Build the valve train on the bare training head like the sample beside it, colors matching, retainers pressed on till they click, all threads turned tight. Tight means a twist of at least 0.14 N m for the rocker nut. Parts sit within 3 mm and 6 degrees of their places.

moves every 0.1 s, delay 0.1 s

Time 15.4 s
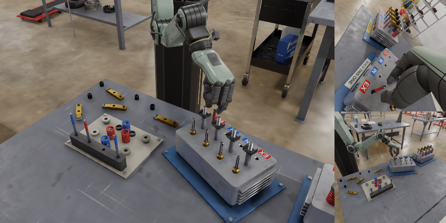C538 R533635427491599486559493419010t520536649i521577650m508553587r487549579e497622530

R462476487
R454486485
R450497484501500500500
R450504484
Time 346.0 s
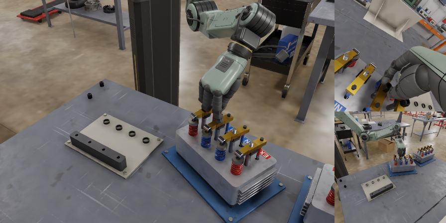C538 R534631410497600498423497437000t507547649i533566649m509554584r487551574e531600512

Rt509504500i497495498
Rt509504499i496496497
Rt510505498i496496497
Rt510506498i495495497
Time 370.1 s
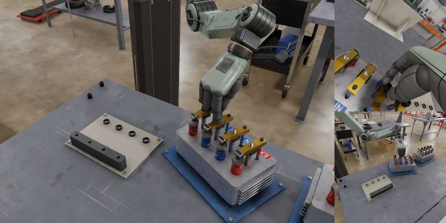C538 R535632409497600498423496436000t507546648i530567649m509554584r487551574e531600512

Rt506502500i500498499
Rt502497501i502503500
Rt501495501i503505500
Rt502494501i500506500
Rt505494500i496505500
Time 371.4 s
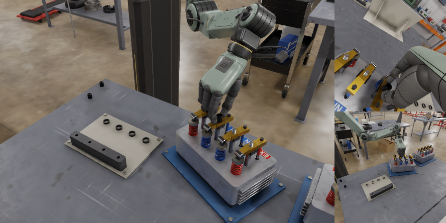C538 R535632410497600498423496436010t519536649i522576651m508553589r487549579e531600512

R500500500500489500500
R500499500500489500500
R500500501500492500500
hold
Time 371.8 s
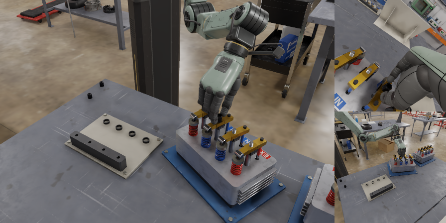C538 R535632410497600498434496425014t520533649i520579650m508553590r487548579e529602514

hold
Rt500503500i500498500
Rt500506500i501495500
Rt500507500i501494500
Rt500506500i501494500
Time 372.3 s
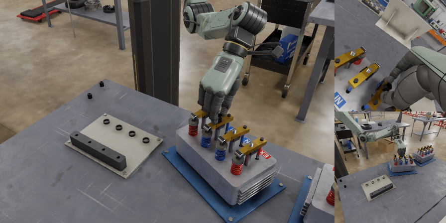C538 R535632410497600497435496424011t520535649i521577650m508553590r487548579e528603515

Rt500506500i500494500
Rt500502499i500498499
Rt501509497i501491497m500500498r500500499
Rt501516494i502485494m500500496r500500496
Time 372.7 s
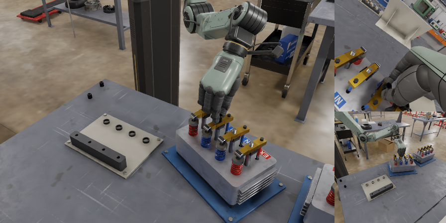C538 R535632410497600497435496424004t520539650i521573651m508553590r487548579e528603515

Rt502520493i503481493
R500499500500505500500m500500496r500500496
R500499499500512500500m500500496r500500497
R501499499500516500500r500500497
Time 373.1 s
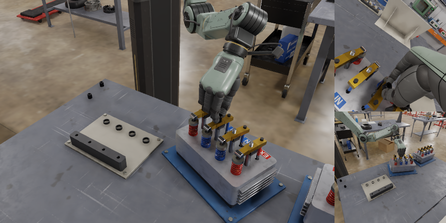C538 R535632410497600498432497426002t520541648i521571650m508553586r487548575e529603514

R501499500500517500500m500500496r500501497
R500499500500517500500
R500499500500517500500m500500496r500501497
R500499500500517500500
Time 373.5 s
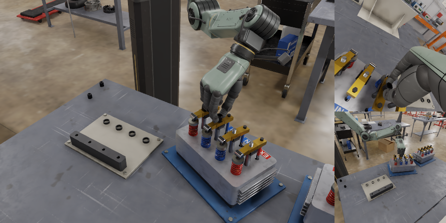C538 R535632409497600498416497446002t516541648i521571650m508553581r487549572e532597510

R500498500500516500500t508519494m500500497r500501497
R500498501501516500500m500500497
R500499501501517500500
R501499501500517500500t510519494m500501498r500501499
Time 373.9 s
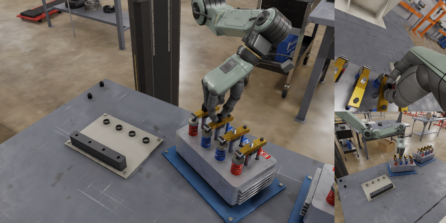C538 R535632409497600499405497469001t514541648i522570650m508553578r487550568e535590504

R501499501500517500500
R501499501501517500500t512519494i502484494
R501499501501517500500
R501498501500512500500t514519494
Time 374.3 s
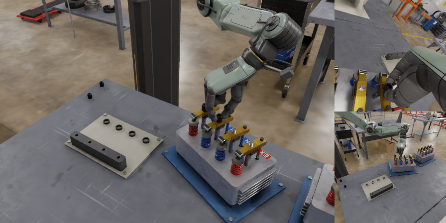C538 R535632409497600500400497494002t513542648i522570649m508554576r487551568e538579496

R501498501500505500500
hold
Rt516519494
Rt515517495i502486495
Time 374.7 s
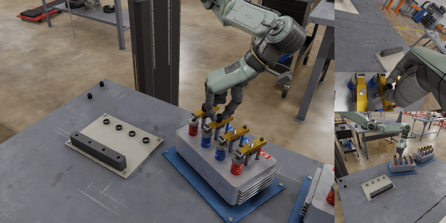C538 R535632409496600500400496505002t513541648i522570649m508554576r487551568e539574493

Rt507508498i501494498
R501499501t499500500i499500500
Rt499499500i499500500
Rt500499500i499500500
Rt501499500i500500499
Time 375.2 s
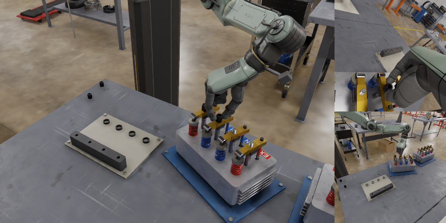C538 R535632409496600500400496505004t512540648i522573650m508554576r487551568e539573493

Rt501498500i500501499
Rt502493500i500505499m500499502r500499502
Rt504493500i499507500m500501505r500498506
Rt505495500i498507500m500500506r500499506
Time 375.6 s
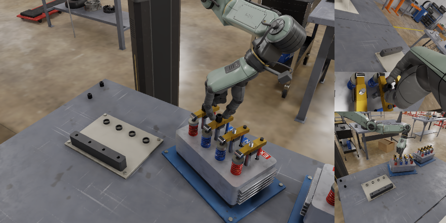C538 R535632409496600500400496505008t513538648i522575649m508554576r487551568e539573493

Rt505498501i499503501m500497507r500499507
Ri499499501m500498507r500499506
Rm500499506r500499505
Ri500498500m500502504
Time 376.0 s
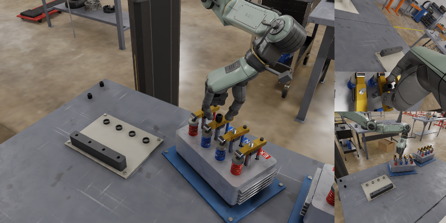C538 R535632409496600500400496505015t518532649i520581650m508552584r487549576e539573493

Rm500500503r500500502
Rt501500500m500500502
R498494500
R496486500
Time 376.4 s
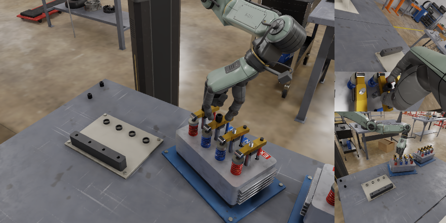C538 R535632409496600500400496505014t519532649i520580650m508552589r487549580e539573493

R485483500500499500500
R471484501500497500500
R460491502500496500500
R452500504500495500500
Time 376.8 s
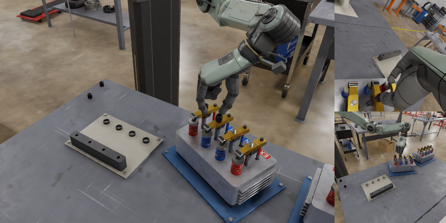C538 R528625409497600500400497503014t520532649i520580650m508552589r487549580e535578494

R449507508500494500500
R450511511500495500500
R453514515500495501500
R454515518500495501500
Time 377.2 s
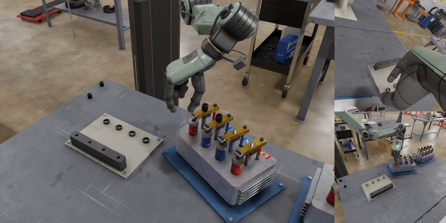C538 R507627413497600500400497495014t520532649i520580650m508552589r487549580e523591501

R455516520500495500500
R457517522500495500500
R458518525500495501500
R459518527500496501500
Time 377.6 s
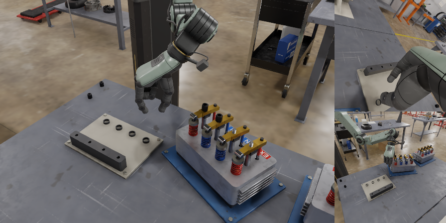C538 R487634422498600500401498486014t520532649i520580650m508552589r487549580e513603512

R461518529500496501500
R463518530500496500500
R463518532500496500500
R464517533500496501500
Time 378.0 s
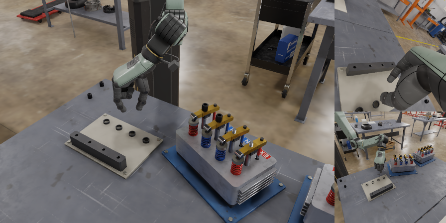C538 R469642434497600499402497480014t520532649i520580650m508552589r487549580e505613527

R465517535500496501500
R467516536500496500500
R468516537500496500500
R469516538500496501500
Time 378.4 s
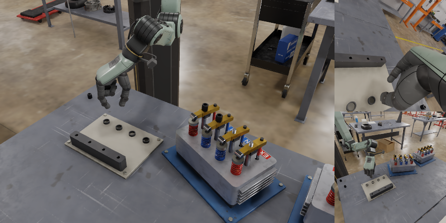C538 R454650450497600499404497473014t520532649i520580650m508552589r487549580e501621543

R470516539500496501500
R470515540500497500500
R471515541500497500500
R472515541500497501500
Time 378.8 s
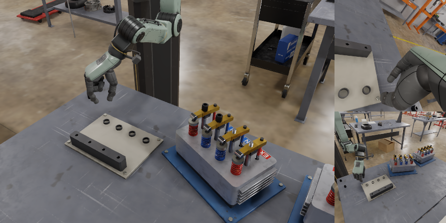C538 R440657467498600499406497467014t520532649i520580650m508552589r487549580e500625558

R473515542500497501500
R474515542500497501500
R476514541500497501500
R478513540500497500500
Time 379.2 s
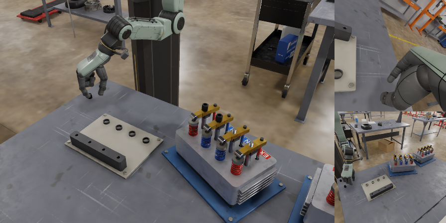C538 R428663486497600498407497462014t520532649i520580650m508552589r487549580e504627571

R482512533501498500500
R488509522501499501500
R494506511
R498502504
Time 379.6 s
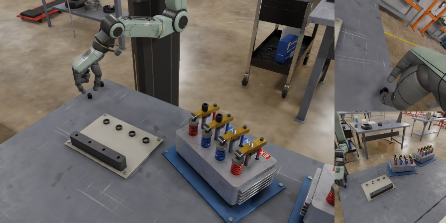C538 R420669500498600499409497459014t520532649i520580650m508552589r487549580e508627577

R500500501500500500500
hold
hold
R500503499
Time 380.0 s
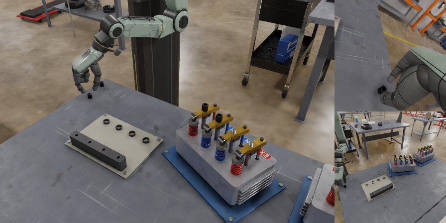C538 R419669501497600499409497459014t520532649i520580650m508552589r487549580e508627577

R499507498
R499509499
R499511500500500501500
R500511500
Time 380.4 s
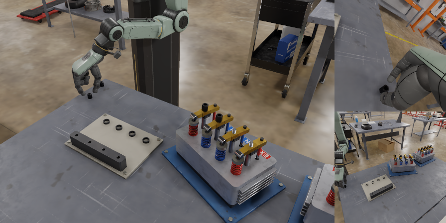C538 R419672501497600499409497459014t520532649i520580650m508552589r487549580e508627577

R500509500
R500505500
hold
hold
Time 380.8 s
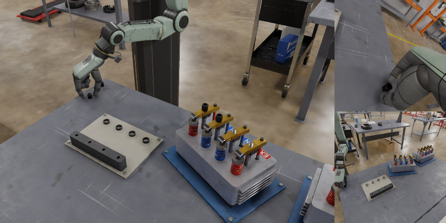C538 R419676501497600499409496459014t520532649i520580650m508552589r487549580e509627578

Rt500501500i500498500
Rt500505500i501495500
Rt500506500i501494500
Rt500505500i501494500
Rt500505500i500494500
Rt500505500i500494500
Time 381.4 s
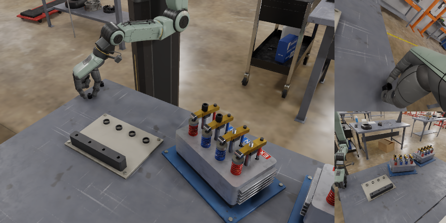C538 R419675501496600499409496459006t520538649i521574650m508552589r487549580e509627578

Rt500501499i500498499
Rt500504498i501495498m500500499r500500499
Rt501508497i502492497m500500496r500500496
Rt501511497i502490497
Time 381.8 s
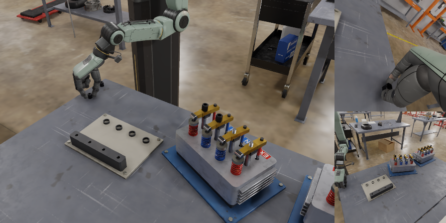C538 R419675501496600499409496459004t520538649i521571650m508552589r487549580e509627578

Rm500500496r500500496
R503496498500499500500m500500496r500500497
R507492494500497500500m500500496r500500497
R516488487500494500500m500500496r500500497
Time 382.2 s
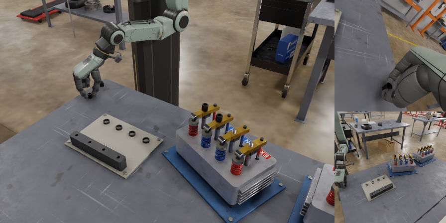C538 R419675501497600499409496458003t520540648i522571650m508553584r487549575e509627578

R525484479500490500500m500500496r500501497
R532482474500487499500
R535481471500486499500m500500497r500501497
R536481470500485500500
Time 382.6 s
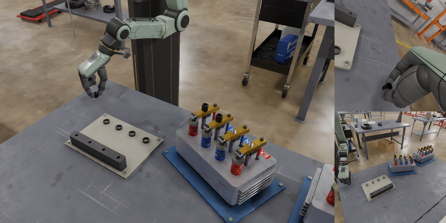C538 R430668492497600498416496446003t519540648i522571650m508553579r487550571e509627578

R536481470500485499500m500501497r500501497
R536481470499485499500
R537481469499485499500
R537482469500485499500
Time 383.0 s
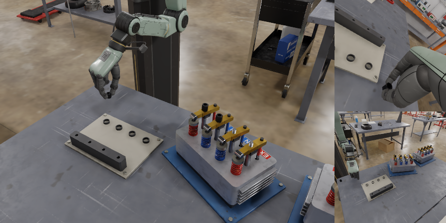C538 R445660479497600498430496429003t519540648i522571650m508553576r487551568e508627576

R537481469500485499500
R536481469499485499500
R536482469499485499500
R536482469500485499500
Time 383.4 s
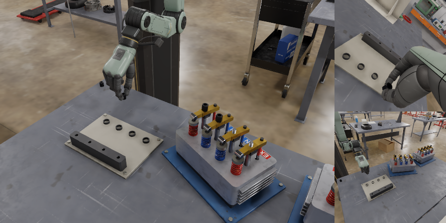C538 R462652465497600497448496415003t519540648i522571650m508554576r487551568e505627569

R537481469500485499500
R537481469500485499500
R536482470500485499500
R536482469499485499500
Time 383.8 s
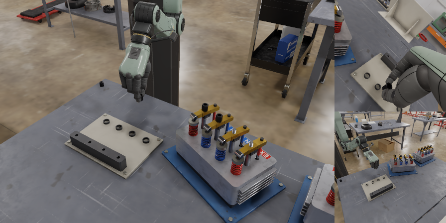C538 R478644451498600497469497405003t519540648i522571650m508554576r487551568e504625558

R537482469499485499500
R537482470500485499500
R536483470500485499500
R536483469499485499500t503510498r500501500
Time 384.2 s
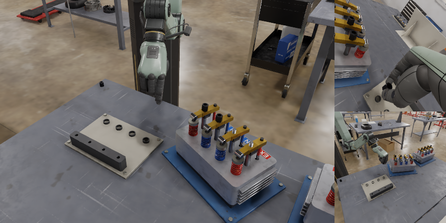C538 R494636438499600497491497400003t519540648i522571650m508554576r487551568e504621544

R537483469499485500500
R537484469500485500500
R537485469500485499500
R537486468499485499500
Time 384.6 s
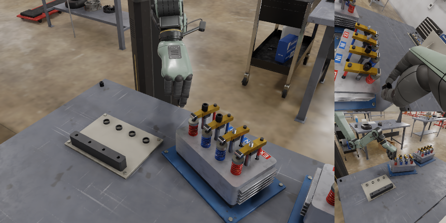C538 R511629424500600497515497401003t521540649i522571650m508554576r487552568e506615529

R537487468499485499500
R537489469500485499500
R538490468499485499500
R536495469499486499500t500509497
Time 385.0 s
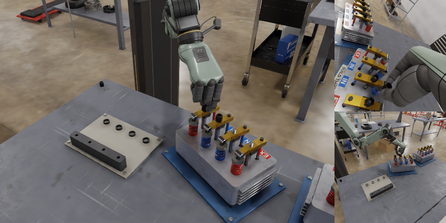C538 R527623410501600498537498407003t521540649i522571650m508554576r487552568e510605514

R533502472499487500500
R524508479499490500500
R513512489499495499500
R504510496499498499500
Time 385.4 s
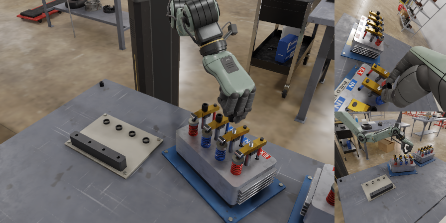C538 R542624398501600498555498416003t520540648i522571650m508554576r487552568e514594503

R500505499
hold
R500500500
hold
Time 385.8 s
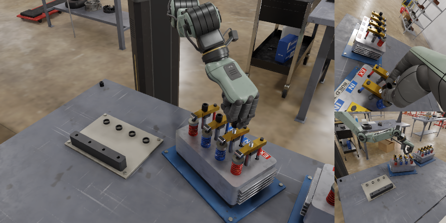C538 R543626397502600497556497417003t520540648i522571650m508554576r487552568e514594503

R500501500
R500503500
R500505501499500501500
R501505501
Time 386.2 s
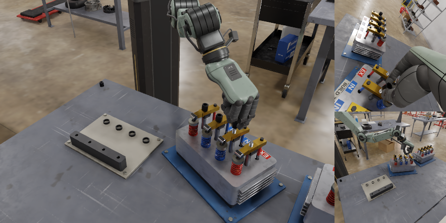C538 R543627397502600497556497417003t520540648i522571650m508554576r487552568e514594503

R501505500
R500504500
R500504500
R500504500
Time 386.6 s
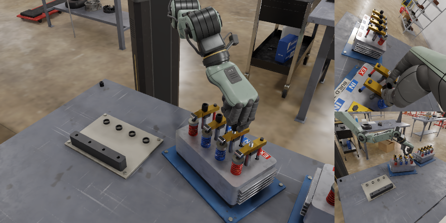C538 R543629397501600496556496417003t520540648i522571650m508554576r487552568e515595504

R500503500
hold
R500500500
hold
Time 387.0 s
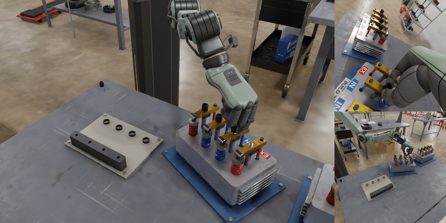C538 R543630397501600496556496417004t520539648i522571650m508554576r487552568e515595504

hold
R500500500500506500500
R500500500500515500500
R500500500500524500500
R500500500500530500500
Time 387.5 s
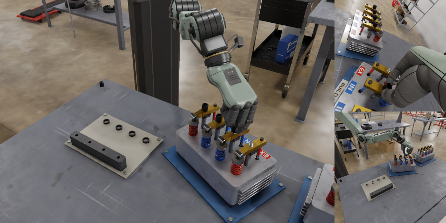C538 R543630397501600497543496410004t520539648i522570650m508554576r487552568e516597506

R501500500500533500500
R501501500500534501500
R500501501500534501500t503510497
R501500500500535501500
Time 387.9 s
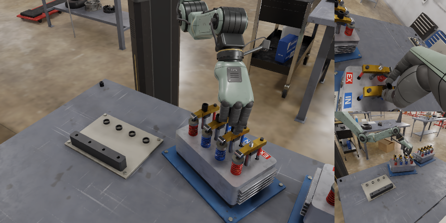C538 R543631397500600497493497400004t519539648i522570650m508554576r487552568e522600509

R501500500500535501500
R501500500500536501500
R501500500501537501500
R501500500501533501500
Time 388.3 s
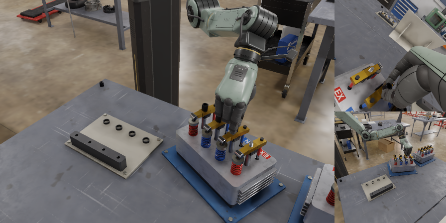C538 R543631397498600497442496418004t520539648i522570650m508554576r487552568e531595507

R501500500500527501500
R501500500500518500500
R501500500501509500500
hold
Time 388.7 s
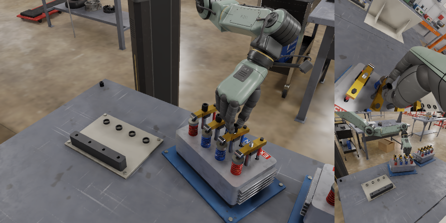C538 R543631397497600498418496444003t519539648i522570650m508554576r487552568e538584500

hold
Rt501508498i501492498m500500501
Rt500500499i500500499m500500502r500499502
Rt500495500i501505500m500500503r500499503
Rt497496500i504504500m500500503r500499503
